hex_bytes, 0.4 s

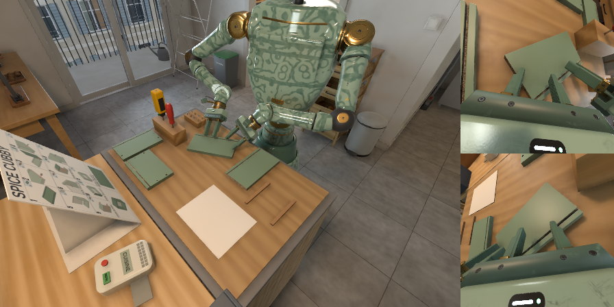R -99 654 837, -30 63 -72, -73 34 59, 50. L 1 654 776, -72 68 -14, -47 -33 82, 49. Base. Camera 704, 0 68 73, 100 1 0

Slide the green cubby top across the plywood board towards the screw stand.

7108CD69E8008008008AA96B8B69BA8008008008BD800800800
